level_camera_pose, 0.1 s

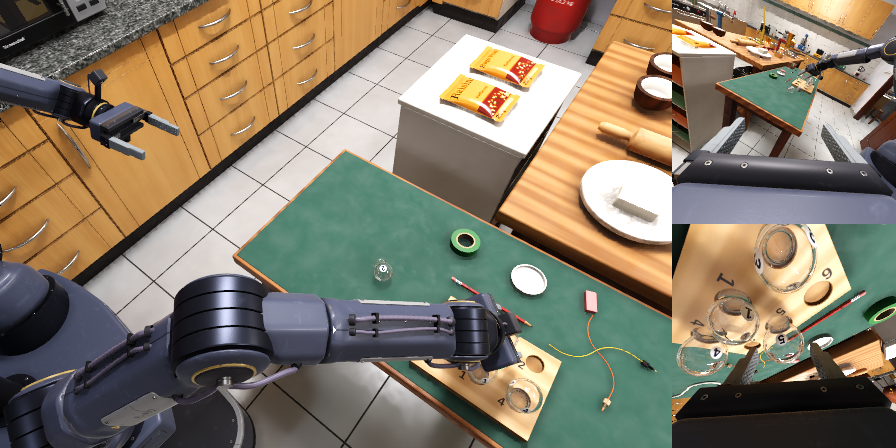R 279 704 272, 56 78 29, -25 -18 95, 74. L -402 612 673, 91 23 -36, -29 -28 -91, 110. Base. Camera 774, -2 81 59, 100 2 0
R570676318556578529475482595074 L399653418591523464471472409110 B500500500

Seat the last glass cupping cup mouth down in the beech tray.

R568667315556578529475482595074
